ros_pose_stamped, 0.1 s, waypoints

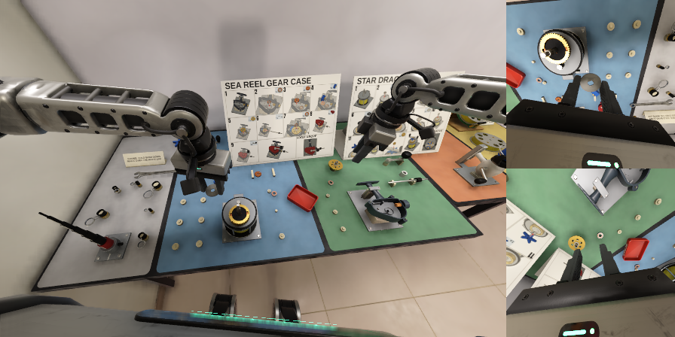R 502 -287 939, 3 8 -100, -94 34 0, 34. L 346 126 945, 0 0 -100, 11 99 0, 36. Base. Head 4 50. Camera 117 5 1305, 64 5 -77, 7 -100 0
right_pose: {position: {x: 0.5021, y: -0.2870, z: 0.9386}, orientation: {x: -0.573, y: 0.819, z: 0.027, w: 0.035}}
right_gripper: {position: 0.0335}
left_pose: {position: {x: 0.3457, y: 0.1262, z: 0.9445}, orientation: {x: 0.058, y: 0.998, z: -0.002, w: 0.001}}
left_gripper: {position: 0.0364}
base: {forward: 0.0000, left: 0.0000, turn_left: 0.000}
head: {pan: 0.071, tilt: 0.874}

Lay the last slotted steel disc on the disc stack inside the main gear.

right_pose: {position: {x: 0.5116, y: -0.3444, z: 0.9185}, orientation: {x: -0.480, y: 0.875, z: 0.029, w: 0.056}}
left_pose: {position: {x: 0.3181, y: 0.0801, z: 0.9771}, orientation: {x: 0.162, y: 0.987, z: -0.001, w: 0.002}}
left_gripper: {position: 0.0265}
base: {forward: 0.0008, left: -0.0001, turn_left: 0.001}
head: {pan: 0.062, tilt: 0.871}
